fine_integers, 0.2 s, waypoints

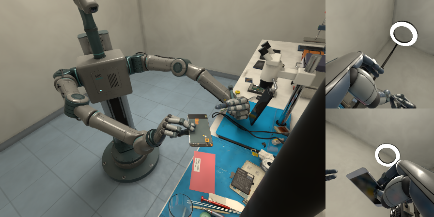R 713 211 201, 68 73 8, -5 -7 100, 0, tips 15 43 120, 23 54 121, 5 54 121, -8 28 65, -16 31 56. L 673 362 207, 6 -97 23, -79 -18 -58, 40, tips 15 -20 122, 24 -75 123, 7 -75 123, -9 -31 78, -18 -32 70. Camera 1022 18 582, -74 24 -63, 37 93 -7
71294,21101,20136,6795,16993,18582,0,1496,4253,12042,2304,5356,12081,499,5395,12145,-783,2850,6479,-1638,3104,5632,67322,36209,20701,7719,-14266,18575,4042,1511,-1983,12197,2365,-7514,12308,667,-7535,12283,-868,-3143,7842,-1820,-3212,6998

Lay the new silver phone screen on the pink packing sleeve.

71294,21064,20114,6790,16985,18590,0,2046,7407,9995,1950,3715,11323,524,3863,11161,-804,2856,6304,-1577,3111,5713,66649,37874,21308,7710,-14211,18607,4001,1497,-2016,12195,2439,-7521,12336,670,-7516,12280,-867,-3152,7730,-1802,-3233,7052
